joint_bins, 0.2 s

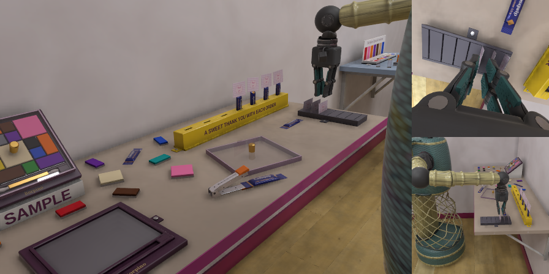R joints 105 53 71 98 -82 -81 -70, 776 -318 92, 1 0 -100, 92 40 1, 16. Torso joints 565. Base. Camera -159 508 388, 87 -35 -35, -39 -92 -5

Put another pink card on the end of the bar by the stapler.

126 125 124 126 128 129 128 36 128 128 128 128
